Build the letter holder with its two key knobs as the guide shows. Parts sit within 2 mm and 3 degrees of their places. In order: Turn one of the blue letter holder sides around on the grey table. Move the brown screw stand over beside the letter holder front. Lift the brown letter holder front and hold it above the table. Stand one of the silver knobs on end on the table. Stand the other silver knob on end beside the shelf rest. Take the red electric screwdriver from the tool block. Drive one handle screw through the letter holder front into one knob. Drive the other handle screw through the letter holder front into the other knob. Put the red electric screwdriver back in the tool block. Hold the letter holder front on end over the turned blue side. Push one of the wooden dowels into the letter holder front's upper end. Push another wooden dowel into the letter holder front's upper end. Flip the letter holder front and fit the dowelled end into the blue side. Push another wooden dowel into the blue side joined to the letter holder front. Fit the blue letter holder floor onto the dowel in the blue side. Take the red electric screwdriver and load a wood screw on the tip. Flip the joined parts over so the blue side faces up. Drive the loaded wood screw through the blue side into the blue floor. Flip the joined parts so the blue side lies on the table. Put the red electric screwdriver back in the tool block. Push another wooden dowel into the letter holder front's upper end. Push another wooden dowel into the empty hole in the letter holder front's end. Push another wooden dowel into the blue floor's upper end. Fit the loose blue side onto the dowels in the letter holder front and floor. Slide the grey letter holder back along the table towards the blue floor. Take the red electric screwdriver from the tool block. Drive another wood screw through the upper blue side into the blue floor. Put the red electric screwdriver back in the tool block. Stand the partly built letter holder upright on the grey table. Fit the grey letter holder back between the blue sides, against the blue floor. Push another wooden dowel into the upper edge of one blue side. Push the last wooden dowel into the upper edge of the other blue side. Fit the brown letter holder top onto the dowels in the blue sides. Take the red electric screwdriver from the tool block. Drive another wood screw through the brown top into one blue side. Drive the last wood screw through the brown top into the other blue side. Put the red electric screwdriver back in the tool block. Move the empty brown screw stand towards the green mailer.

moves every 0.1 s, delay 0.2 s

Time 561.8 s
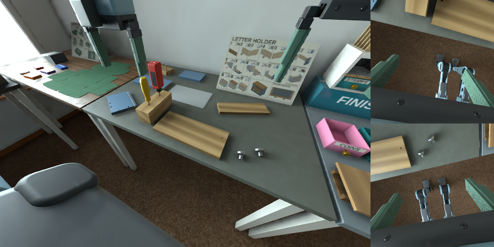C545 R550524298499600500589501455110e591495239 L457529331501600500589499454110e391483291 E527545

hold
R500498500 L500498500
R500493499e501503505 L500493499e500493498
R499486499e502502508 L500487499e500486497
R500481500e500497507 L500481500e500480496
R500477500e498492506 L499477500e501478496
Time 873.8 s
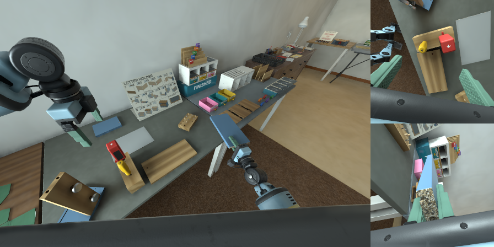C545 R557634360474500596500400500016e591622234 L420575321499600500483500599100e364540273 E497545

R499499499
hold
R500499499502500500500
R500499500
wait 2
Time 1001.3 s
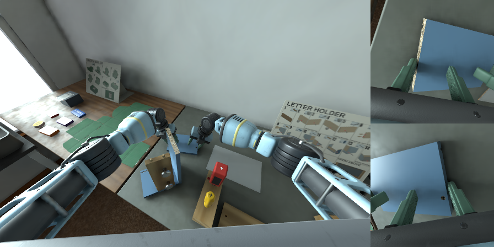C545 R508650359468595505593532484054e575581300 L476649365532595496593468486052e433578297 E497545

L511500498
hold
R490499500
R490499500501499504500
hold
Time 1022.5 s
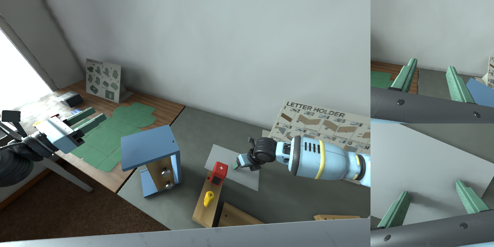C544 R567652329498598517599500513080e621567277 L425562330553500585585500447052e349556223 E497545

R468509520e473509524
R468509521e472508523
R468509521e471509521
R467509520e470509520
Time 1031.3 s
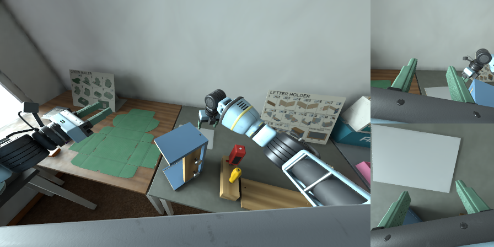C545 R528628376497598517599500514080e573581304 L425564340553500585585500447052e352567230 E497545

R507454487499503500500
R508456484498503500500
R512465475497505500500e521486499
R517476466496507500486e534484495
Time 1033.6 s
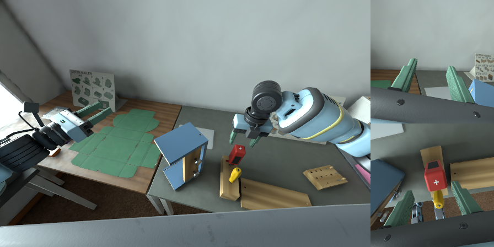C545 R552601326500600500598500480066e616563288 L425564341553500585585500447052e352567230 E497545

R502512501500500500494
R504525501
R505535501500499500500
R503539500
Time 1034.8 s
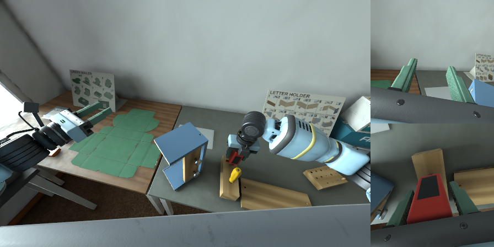C545 R553629326500600500598500481060e616574283 L425564341553500585585500447052e351567231 E497545

hold
R500500500501500501460
R500500500501500501460
R500500500500500500460
R500500500500500499460
R500500500500500499490
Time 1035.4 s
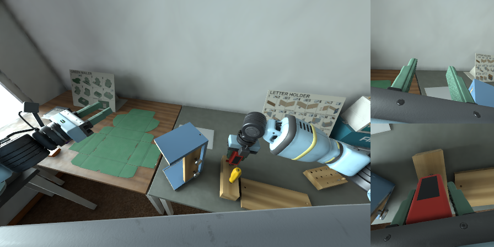C545 R553629326499600501598501481045e617574282 L425564341553500585585500447052e351567231 E497545

R501500500500500500490
R501500500500500500490
hold
hold
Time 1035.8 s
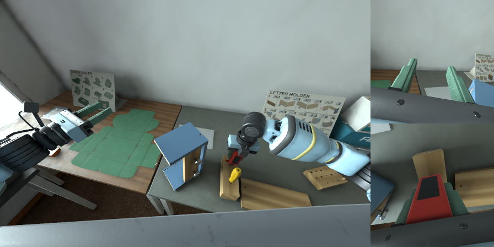C545 R553629326500600501598501481042e617574282 L425564341553500585585500447052e352567231 E497545

hold
hold
R500487500
R500473500e502487505
R499464500
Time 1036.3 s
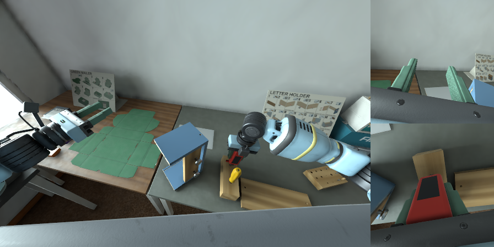C545 R553629326499600501598501481042e617574282 L425564341553500585585500447052e352567230 E497545

R501464500
R509467501
R519470501
R535483500
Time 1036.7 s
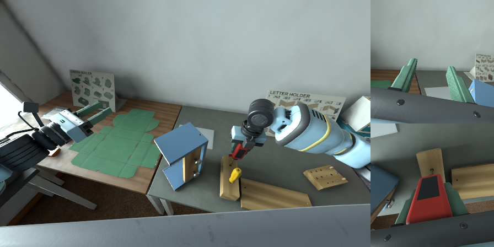C545 R555612326500600501598500481042e618567284 L425564340553500585585500447052e352567230 E497545

R548495499
R554502499
R555502500
R554503499
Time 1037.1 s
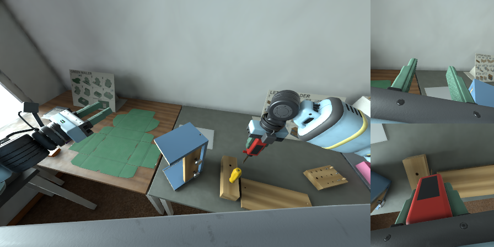C545 R573608326499600501598501481042e628561273 L425564340553500585585500447052e351567230 E497545

R553502499
R554502499
R555502499
R554502499
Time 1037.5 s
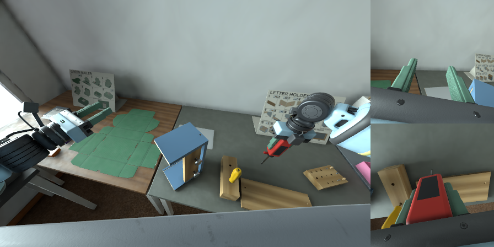C545 R594610326500600500598501481042e634557262 L425564340553500585585500447052e351567230 E497545

R554502500
R554502500
R554502499
R554502499
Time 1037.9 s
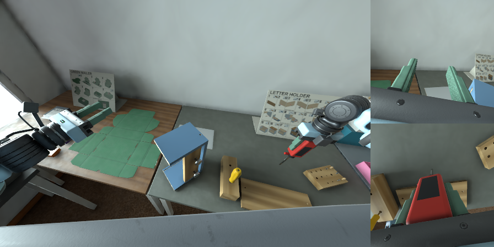C545 R621611325499600500598501481042e638552251 L425564340553500585585500447052e351567230 E497545

R553502499
R554501499
R554502499
R553502499
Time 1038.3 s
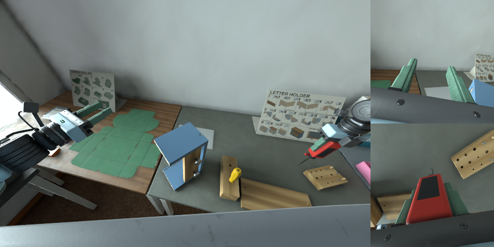C545 R641612325499600500598501481042e639551248 L425564340553500585585500447052e351567230 E497545

R553502500500500499500e496504512
R553501500e495505520
R550502500e492507525
R538507500
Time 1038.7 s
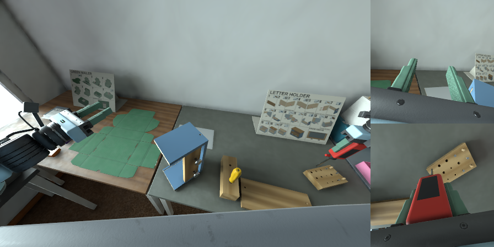C545 R668613324499600501598501481042e637553254 L425564341553500585585500447052e351567231 E497545

R525510501
R512509500
hold
hold
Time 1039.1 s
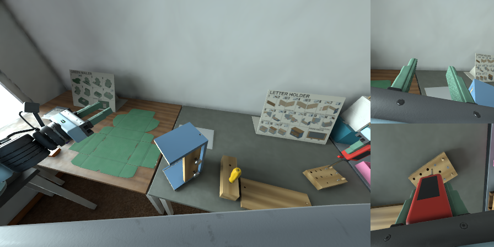C545 R680617324499600501598501481042e634556262 L424564341553500585585500447052e351567230 E497545

hold
hold
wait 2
R499498501
hold
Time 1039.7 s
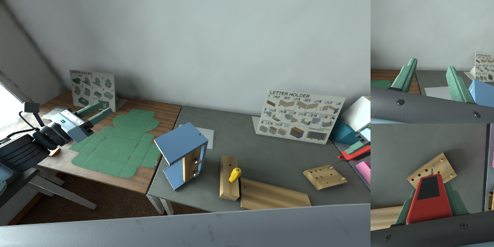C545 R680617324500600501598500481042e634556262 L425564341553500585585500447052e351567231 E497545

hold
hold
R504503502499500500500
R507505504498499500500
R505504504
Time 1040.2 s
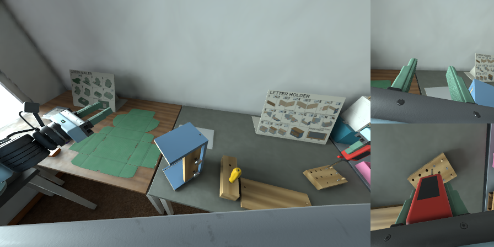C545 R680617325500600500598500481042e633556265 L425564341553500585585500447052e351567231 E497545

hold
hold
hold
hold
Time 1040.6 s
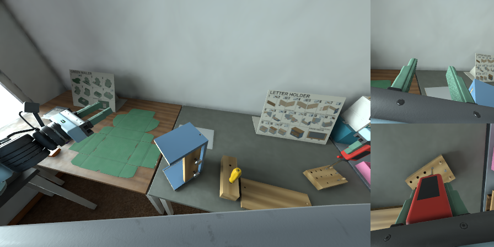C545 R682619326500600499598500482042e631557269 L425564341553500585585500447052e351567230 E497545

R500500500
R500502499
R500503499
R500504500
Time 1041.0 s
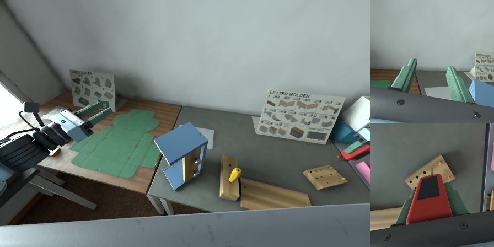C545 R682619325500600499598500482042e631557269 L425564341553500585585500447052e351567231 E497545

R499505500
R499507500
hold
hold
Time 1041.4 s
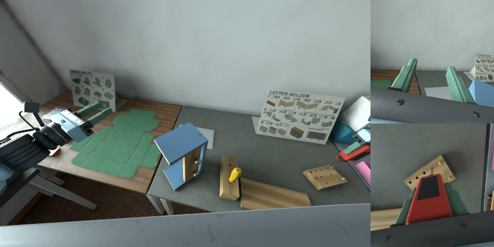C545 R682621326500600499598500482042e631558270 L425564341553500585585500447052e352567231 E497545

hold
hold
R501502500
R501499500
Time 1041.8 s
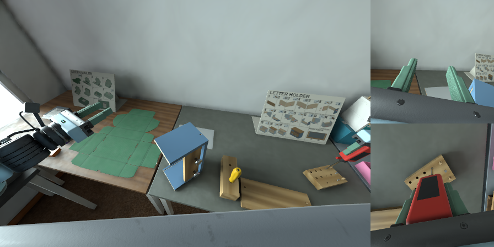C545 R682621326500600499598500482042e631558270 L425565341553500585585500447052e352567231 E497545

R500493500
R500487500
R500479500
R500475500
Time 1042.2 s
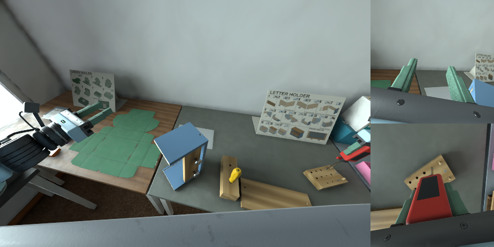C545 R682619325500600499598500482042e631557269 L424564341553500585585500447052e351567230 E497545

R499478500
R500485500
R500493500
hold
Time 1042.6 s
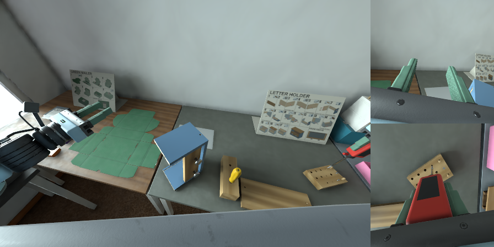C545 R682611325500600499598500482042e632554268 L425564341553500585585500447052e351567231 E497545

R499499500
hold
R498498501 L501502499
R490492510501500501500 L510510495500502500500
R480485520502500502500 L520519491500504500500
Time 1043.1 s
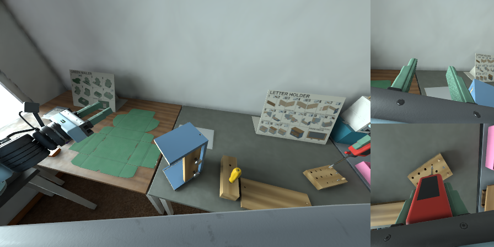C545 R682610325500600499598500482042e632554267 L425564341553500585585500447052e351567231 E497545

R470480529503499503500 L528528488500505500500
R465477533504499504500 L533533485500506500494
R463475535505499504500 L536535483500507500500
R462474534505499504500 L536535483500507500500
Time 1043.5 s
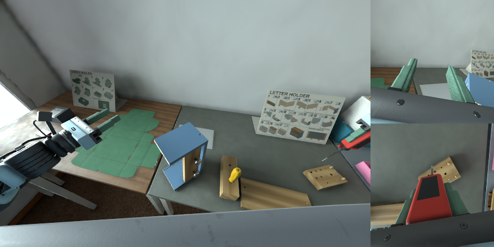C545 R674605333497600502598503483042e631553270 L432572337557500582582500443052e354575231 E497545

R462474532504499504500 L535535483500507500500
R461473531503499504500 L535536483500507500500
R459473530503499504500e489489516 L536536483500507500500
R458473528503499504500 L536536483500506500500
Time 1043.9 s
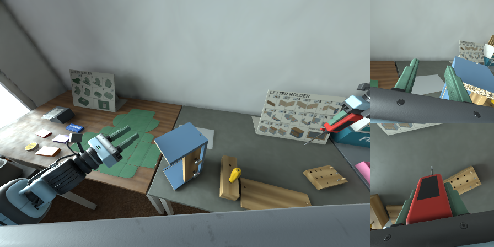C545 R656592350490599509598511485042e626550279 L450589329566500575575500434046e363592231 E497545

R458473525503498504500 L536535483499506500500
R457473524503498504500 L536535483499507501500
R456473522503499504500 L535535483500507501500
R454474521502499504500 L535535483500507500500
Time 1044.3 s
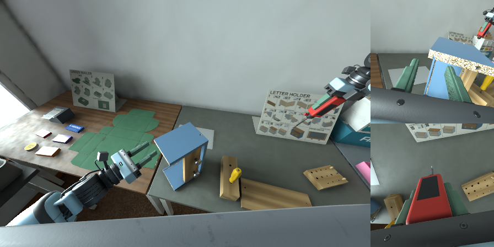C545 R638581361484598513598517487042e621546285 L466605322573500568568500427046e372603230 E497545

R453475518502498504500 L535535483500507500500
R453475516502498504500 L534534484500506500500
R452475513501498503500 L529529486500505500500
R451475511500498503500 L521522489500504500500
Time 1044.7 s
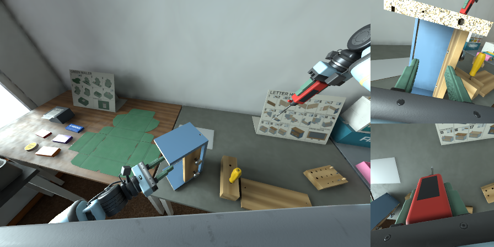C545 R620572369479597515597522489042e616544290 L479618315579500561561500421046e379610230 E497545

R451474509500498503500 L511512494499503501500
R451474507500498503500e483489510
R451475504500498502500e484489510 L499500500500500500500
R451475501500498502500e483490510
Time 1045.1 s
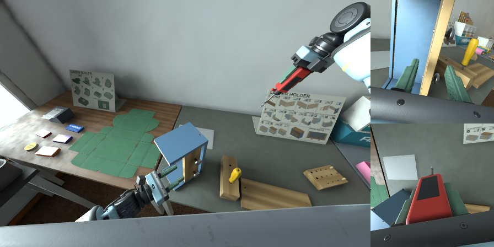C545 R597559375474595515596527493042e607539298 L489628311583501556556500417046e386615231 E497545

R451475497499498501500e482490510
R451474495499498501500e482486508
R451476492e485483507
R451475489498499500500e485479504
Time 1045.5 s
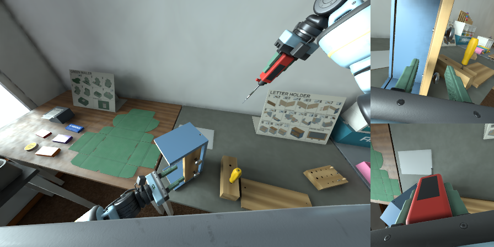C545 R578550375472595514596529495042e601535301 L489628311583500557557500417046e386615230 E497545

R452477486497499499500e484478503 L500500500
R453477483498499499500e484478503
R454478480498499498500e485477500
R455481477497500497500e484475499
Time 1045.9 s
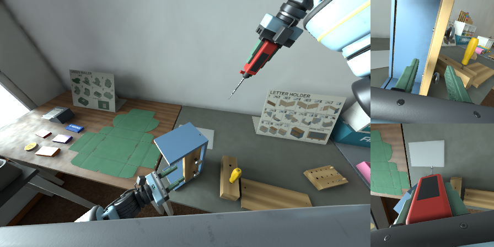C545 R557540371472595511596528496042e594527303 L489628311582500557557500418046e386615230 E497545

R456487473496501496500e485477498
R457490469496501495500e485476497
R460498466496502493500e487481497
R463505464496504492500e488483497
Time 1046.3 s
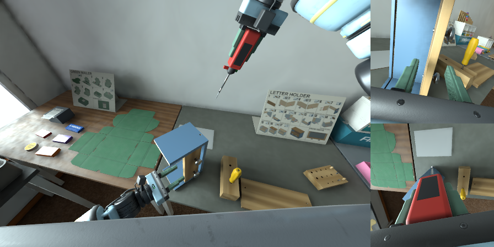C545 R537533362477597507597524495042e587517303 L489628311582500557557500418046e386615230 E497545

R466512461496505491500e489486497
R471516461497506490500
R478517467497505491500e490493499
R484514475498504493500e492489496
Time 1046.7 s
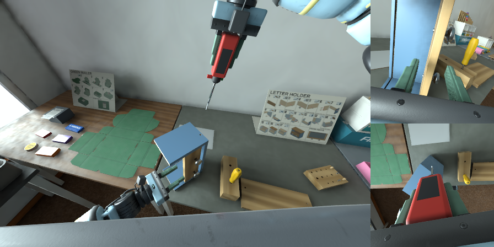C545 R520534346489599502599511488042e582509302 L489628311582500557557500418046e386615230 E497545

R492507486499503496500e495490496
hold
hold
hold
